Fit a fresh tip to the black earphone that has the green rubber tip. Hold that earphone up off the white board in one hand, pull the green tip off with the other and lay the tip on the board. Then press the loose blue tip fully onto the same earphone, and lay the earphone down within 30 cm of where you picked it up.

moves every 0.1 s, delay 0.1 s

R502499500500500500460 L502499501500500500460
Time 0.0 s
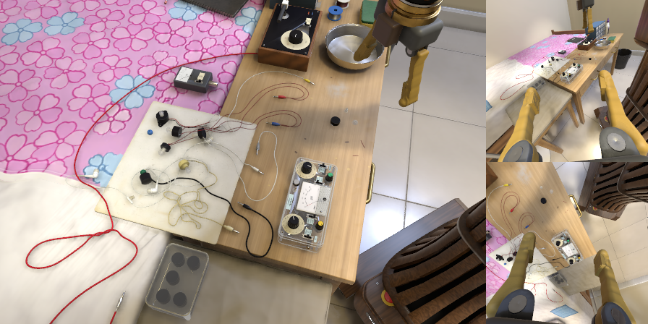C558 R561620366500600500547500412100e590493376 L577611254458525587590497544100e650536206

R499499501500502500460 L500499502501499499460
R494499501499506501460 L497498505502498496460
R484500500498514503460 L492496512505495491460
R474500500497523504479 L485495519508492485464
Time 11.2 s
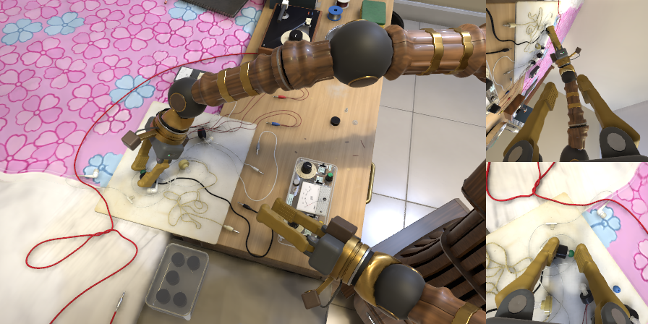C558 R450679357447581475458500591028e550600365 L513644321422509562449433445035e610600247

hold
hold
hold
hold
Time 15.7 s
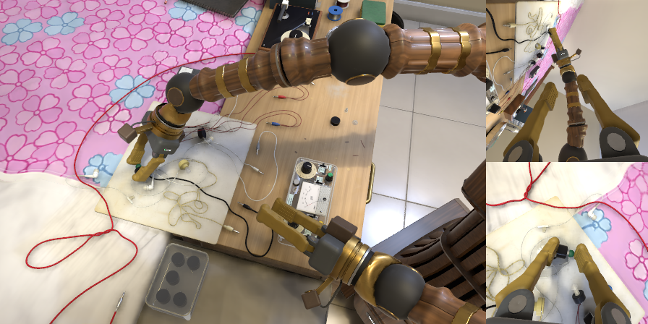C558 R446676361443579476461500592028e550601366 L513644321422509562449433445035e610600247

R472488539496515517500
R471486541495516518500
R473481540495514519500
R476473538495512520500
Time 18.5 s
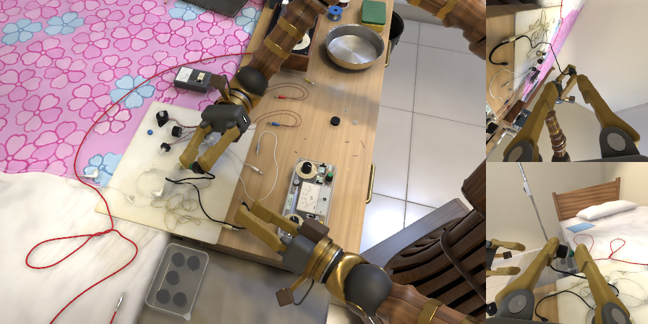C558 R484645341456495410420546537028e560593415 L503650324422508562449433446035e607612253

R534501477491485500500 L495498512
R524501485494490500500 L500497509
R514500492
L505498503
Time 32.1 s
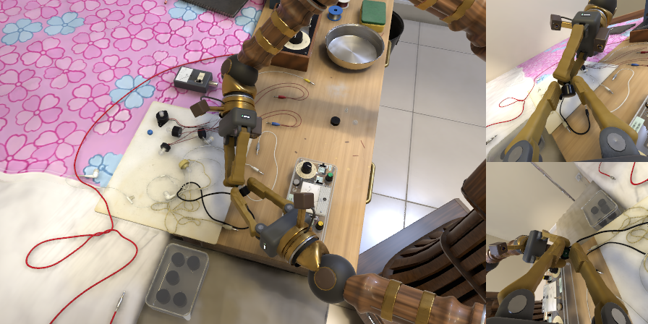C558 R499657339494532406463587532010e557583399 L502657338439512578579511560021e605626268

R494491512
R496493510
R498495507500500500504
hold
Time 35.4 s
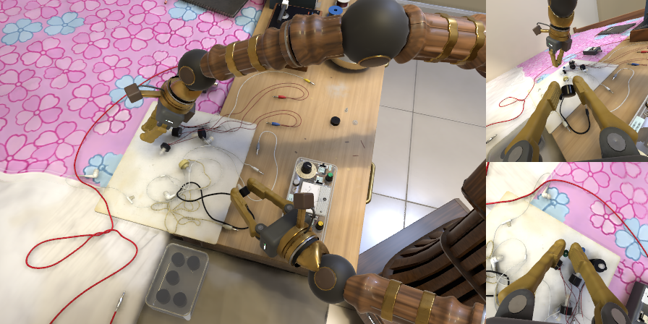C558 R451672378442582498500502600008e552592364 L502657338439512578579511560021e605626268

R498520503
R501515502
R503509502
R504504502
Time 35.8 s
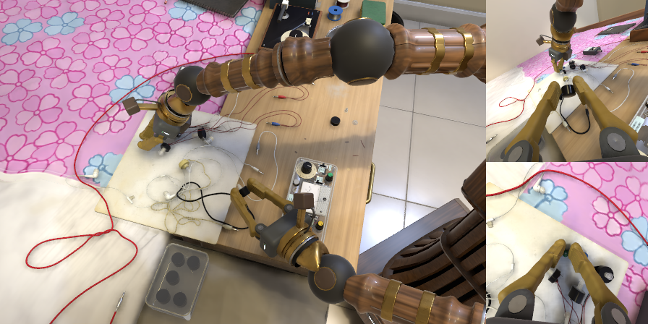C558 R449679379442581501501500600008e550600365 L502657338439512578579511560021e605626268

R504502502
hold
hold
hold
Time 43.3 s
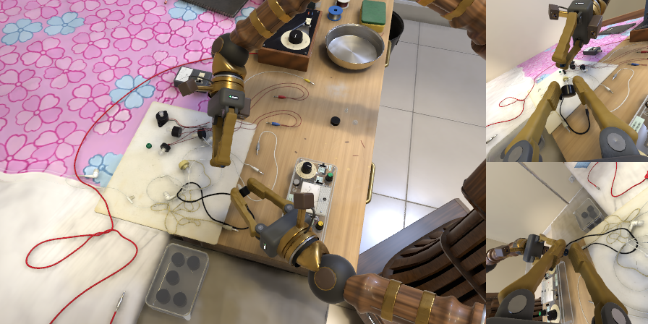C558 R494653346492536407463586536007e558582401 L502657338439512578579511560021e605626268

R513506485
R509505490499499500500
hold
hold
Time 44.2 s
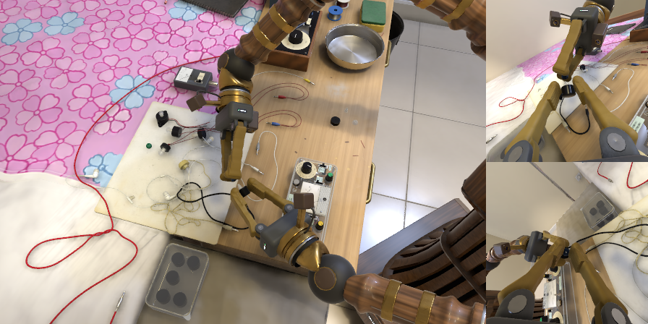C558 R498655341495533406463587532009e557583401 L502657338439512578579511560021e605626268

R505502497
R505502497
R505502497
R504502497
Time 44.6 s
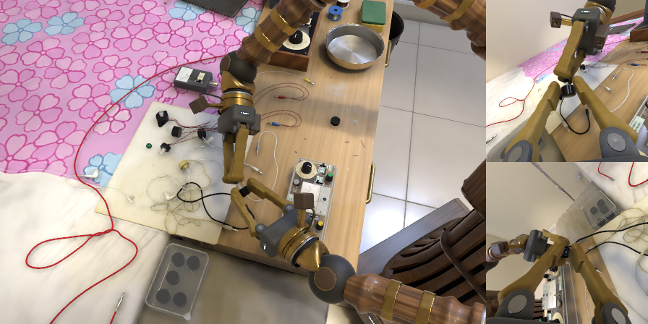C558 R499656340495533406463587533009e557583400 L502657338439512578579510560021e605626268

R505502496
R505502495
R506503494
R506503494
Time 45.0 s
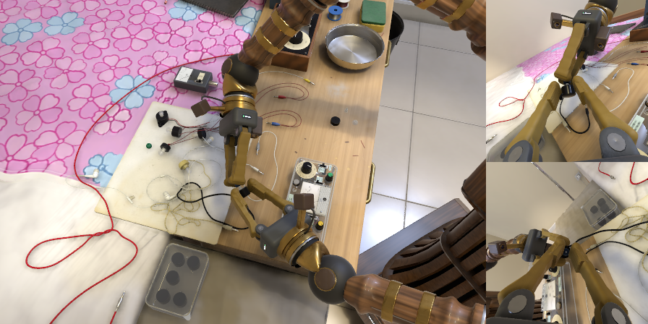C558 R499657339494533406462587533009e557583399 L502658337439512578579511560021e605626268

R507503494
hold
L505496503
hold
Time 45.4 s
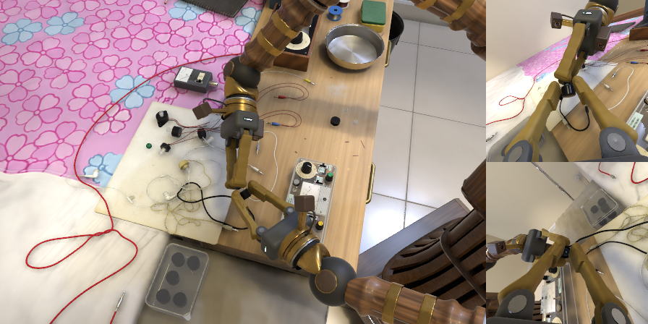C558 R500658338494533406462587533009e557583399 L503658337439513578579511560021e605626267

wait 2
R505501497
R504500498
R503499500
R502498501
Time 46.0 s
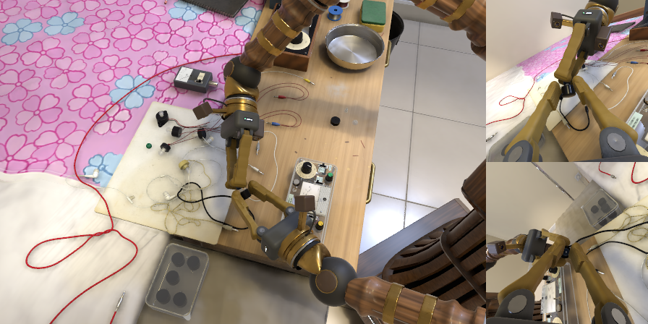C558 R500658338494533406462587533009e557583399 L503658337439513578579511560021e605625267

R502498502
R501498502 L505497502501500501524
hold
L505498501
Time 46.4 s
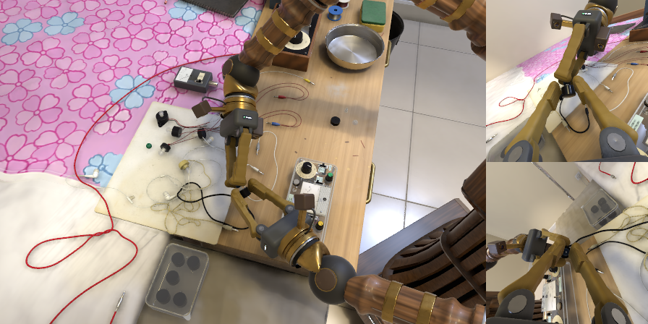C558 R500657339494533406463587533009e557583399 L503657337439512578579511560027e605626268

hold
hold
R501498502
R499496504 L506499498
R495493509501501500500 L508498496
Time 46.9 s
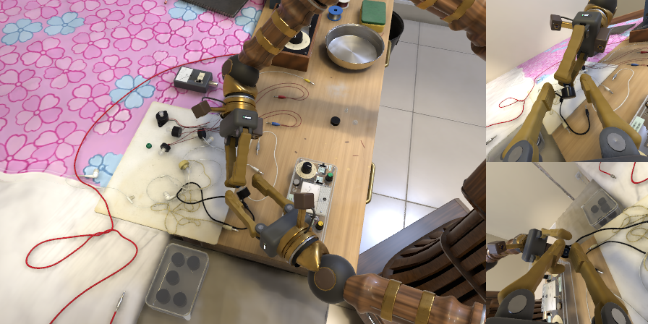C558 R499657339495533406463587533009e557583399 L502657338439512578579511560045e605626269

R489489514503502501500 L510497492500499500500
R482486516507505502500 L516494484
R475484517511507504500 L521491476
R470483515516510505500 L526487471
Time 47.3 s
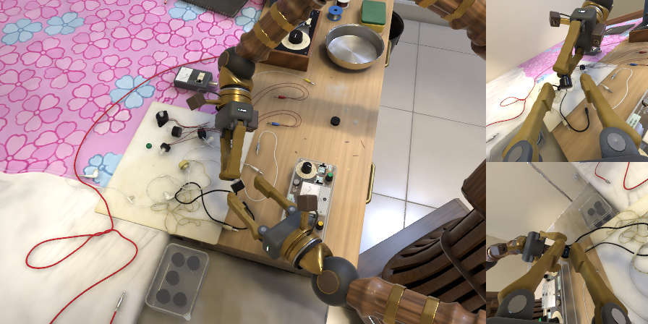C558 R496655342493536407463586536009e558582400 L504657336438512578579511561045e605625264

R467483513518512506500 L527486470
R465483512520513506500 L523488475
R465484512521513507500 L518491481
R464484512521513507500 L512495490
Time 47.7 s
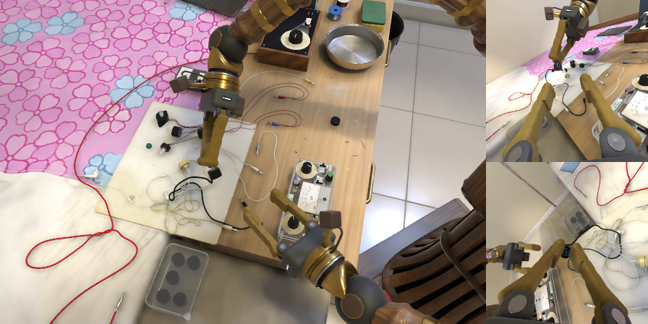C558 R486650346480551416463575555009e560575395 L511653327438512578578511561045e609623247

R465486512521513507500
R465490512521514507500
R467498514521514507500 L503499500
R468508515521514507500
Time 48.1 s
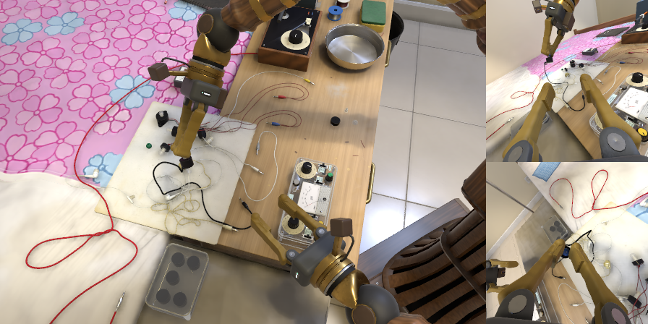C558 R474646350465566434467558575009e561570385 L513651324438512578579511561045e610622243

R470517517521513507500
R470523518521513507500
R471527519521513506500
R472528520522514506500
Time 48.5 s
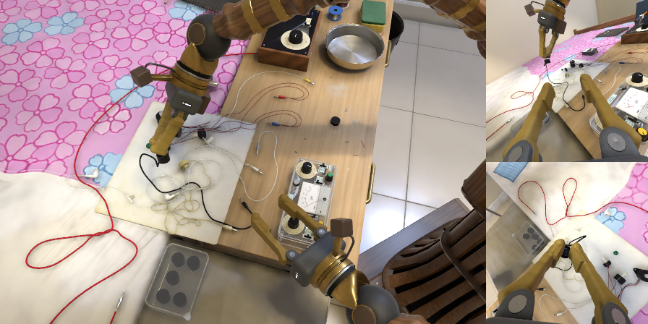C558 R463650354452576456475537590009e560572375 L513651324438512578579511561045e610622243

R473529520521514506500
R474528519520513507500
R476528519518511506500
R480529518514508505500
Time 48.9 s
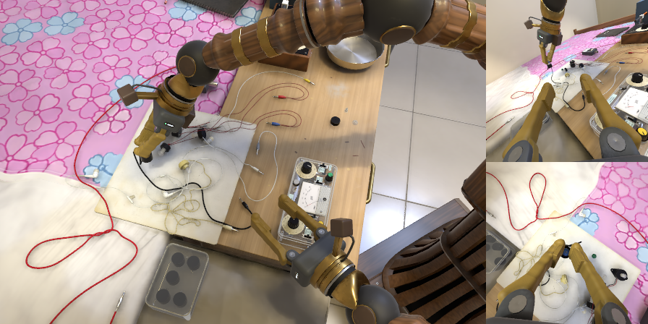C558 R453659360442579482488514598009e556582363 L513651324438512578579511561045e610622243

R484530518509506504500
R489529517505503502500
R493526516
R496520513
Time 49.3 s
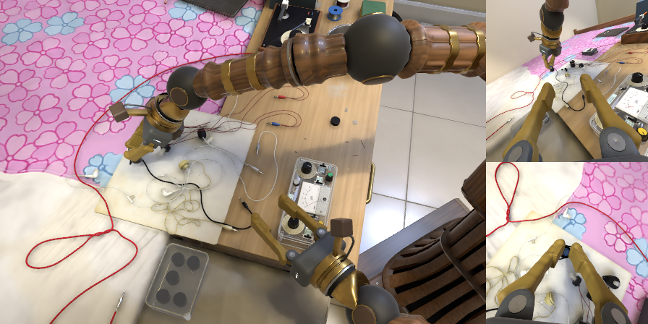C558 R446668365438578496495501600009e552595359 L513651324438512578579511561045e610622243

R499514510
R501509507
R503505505
hold
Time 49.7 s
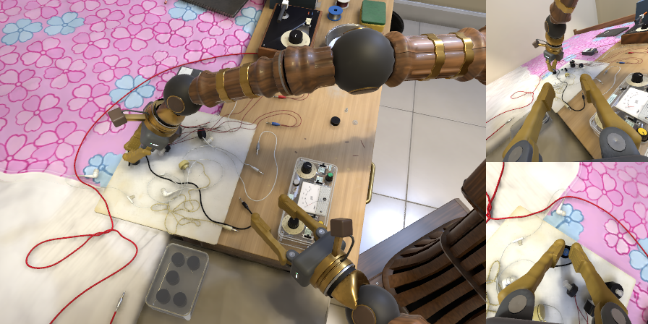C558 R443674368438578497495500600009e550602362 L513651324438512578579511561045e610622243

hold
hold
hold
hold
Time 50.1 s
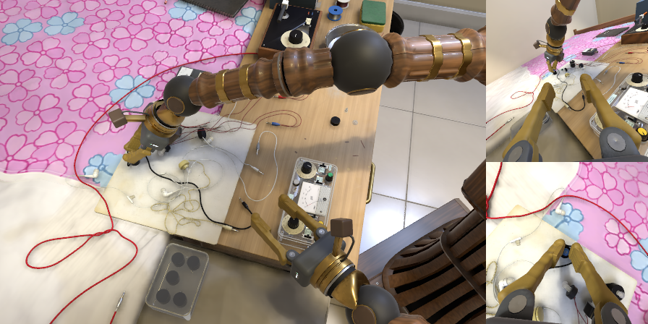C558 R443675368438578497495500600009e550603363 L513651324438512578579511561045e610622243

R505499502500501501513
hold
R504498502
hold
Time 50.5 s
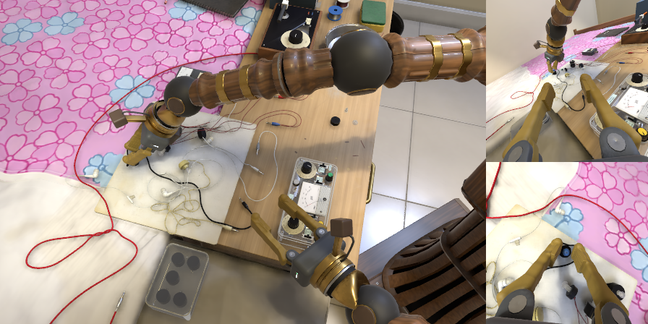C558 R443675368438578497495500600022e550603362 L513651324438512578579511561045e610622243

hold
hold
R505497502
R505494502
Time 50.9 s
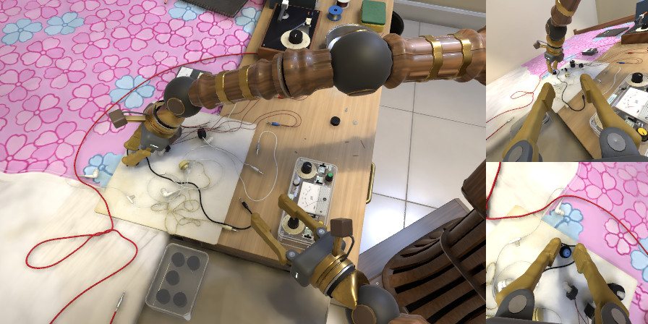C558 R443675368437578497496500600022e550603362 L513651324438512578579511561045e610622243

R506490502
R508481502
R511472502500500500538
R519463502
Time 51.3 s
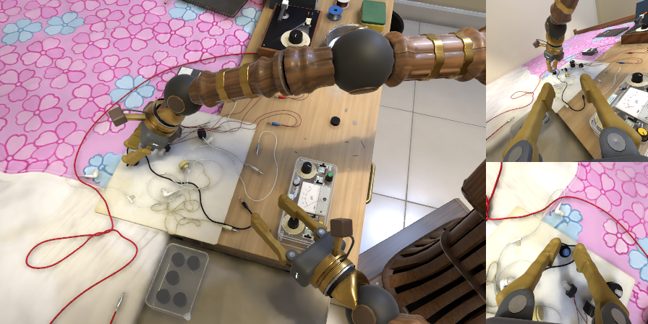C558 R443673369437578497496500600022e550601362 L513651324438512578579511561045e610622243

R529457502
R537455502
R540456503
R534464502e517469490
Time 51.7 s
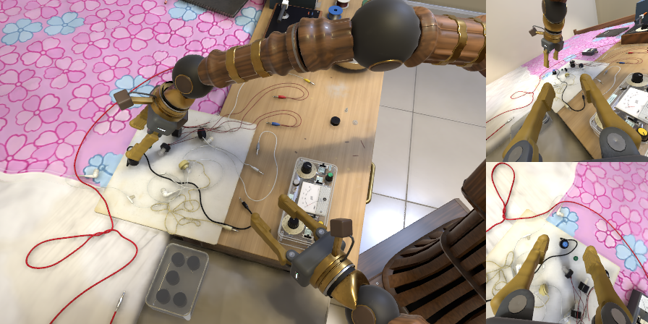C558 R450661369437578497496500600060e555585360 L513651324438511578579511561045e610622243

R526474503500500500500e511483490
R516485502e504498490
R509492502e498508491
Re494514492
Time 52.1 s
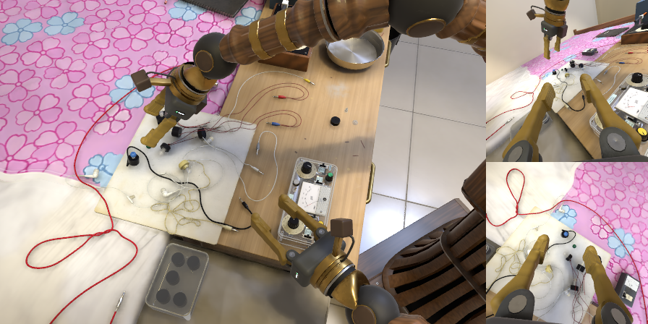C558 R459652369437578497495500600060e562572359 L513651324438511578579511561045e610622243

hold
hold
hold
hold
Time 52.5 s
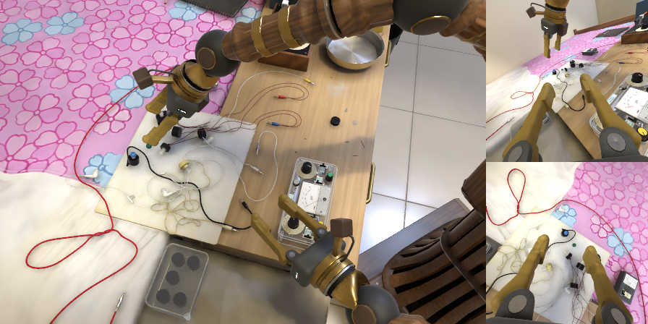C558 R459651369437578497495500600060e563572359 L513651324438512578579511561045e610622243

hold
hold
hold
hold
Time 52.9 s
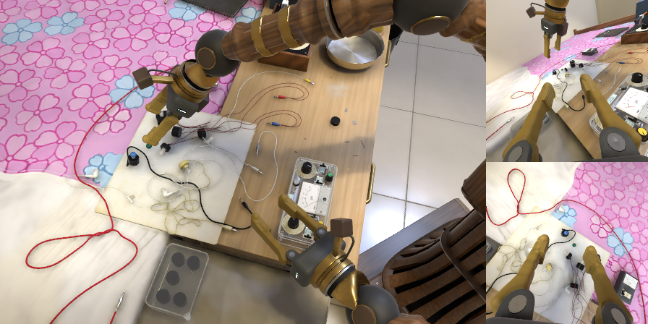C558 R459651369437578497495500600060e563572359 L513651324438512578579511561045e610622243

hold
hold
hold
hold
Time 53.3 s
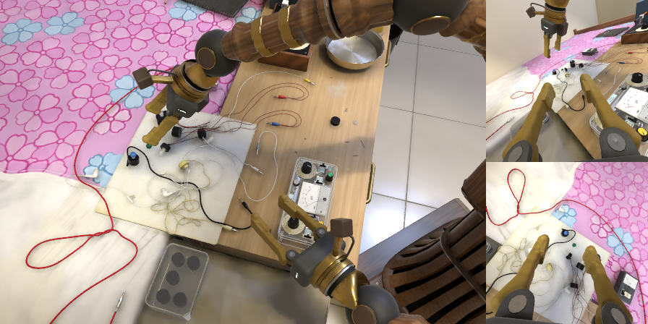C558 R459651369437578497495500600060e563572359 L513651324438512578579511561045e610622243

done
